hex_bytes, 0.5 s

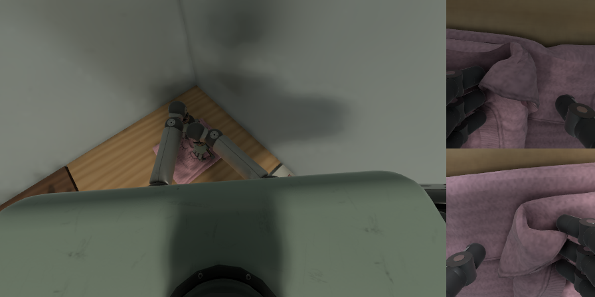R -85 746 316, 10 99 7, -76 12 -64, 64, tips 0 -42 145, 23 40 146, 0 40 146, -23 40 146. L -184 745 442, 4 99 14, 76 -12 64, 64, tips 0 41 145, 23 -40 147, 0 -40 146, -23 -40 147. Base. Head -4 66. Camera 787, 0 91 41, 100 0 0

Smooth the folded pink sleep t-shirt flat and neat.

8027728278008008007E180080080080080080080080080080080080080988882D8008008007C7800800800800800800800800800800800800800800800800800
